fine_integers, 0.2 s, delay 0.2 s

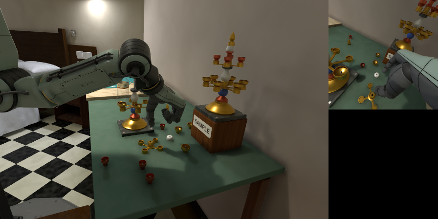R 540 70 100, -13 27 -95, 92 39 -1, 30, tips 19 22 149, 19 90 150, 8 52 90, -13 49 79. Base. Camera 493 -496 366, 9 93 -37, 100 -8 5
53985,7041,9961,-15913,-23930,-2261,2971,1908,2219,14860,1944,8953,14964,814,5248,8951,-1334,4854,7946,0,0,0

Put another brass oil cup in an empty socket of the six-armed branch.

61092,2886,6454,-17047,-24417,-1662,3000,1919,2193,14862,1889,8965,14958,824,5236,8999,-1332,4854,7957,-1,0,-1
